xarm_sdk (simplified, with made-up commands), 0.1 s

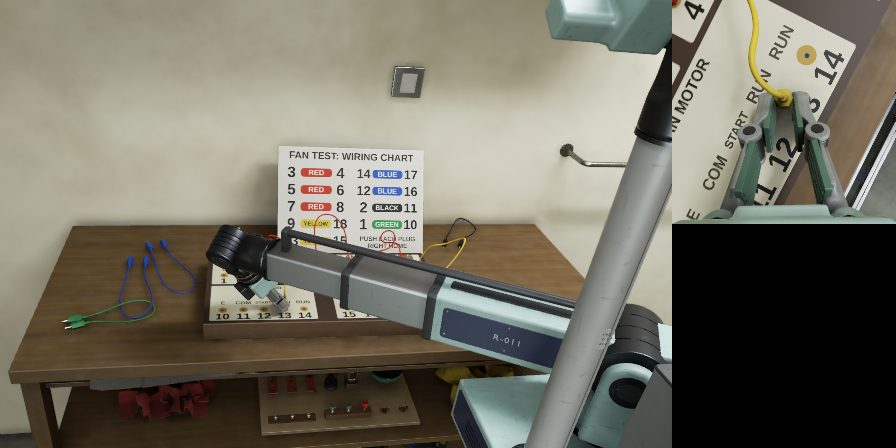R 507 502 72, 27 -51 -82, -88 -47 0, 14. Base. Camera -560 622 884, 85 -18 -49, -16 -98 9
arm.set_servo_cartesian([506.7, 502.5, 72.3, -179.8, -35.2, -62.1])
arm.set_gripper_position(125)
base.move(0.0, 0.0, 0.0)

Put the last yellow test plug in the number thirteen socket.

arm.set_servo_cartesian([507.6, 502.1, 61.0, -180.2, -34.3, -61.9])
arm.set_gripper_position(2)
